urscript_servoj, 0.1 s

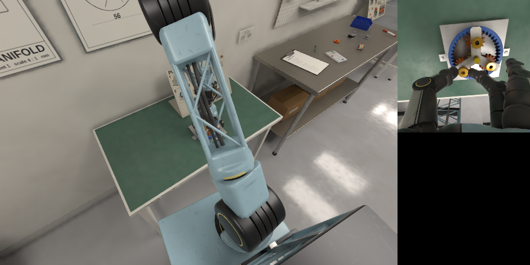R joints -10 36 -30 124 38 28 40, 569 -142 79, 0 -2 -100, 2 -100 2, 20, tips 0 -24 175, 30 100 174, 0 19 177, -30 99 175. Torso joints 574. Camera 7 171 868, 55 -27 -79, -44 -90 0
servoj([-0.1808, 0.6350, -0.5284, 2.1707, 0.6546, 0.4832, 0.6975])
rq_move(222)
set_thumb([0.000, -0.024, 0.175])
set_index([0.030, 0.100, 0.174])
set_middle([0.000, 0.019, 0.177])
set_ring([-0.030, 0.099, 0.175])
set_torso([0.574])

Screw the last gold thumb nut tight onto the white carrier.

servoj([-0.1753, 0.6393, -0.5223, 2.1676, 0.6553, 0.4803, 0.6884])
rq_move(247)
set_thumb([0.000, -0.015, 0.172])
set_index([0.030, 0.100, 0.175])
set_middle([0.000, 0.006, 0.173])
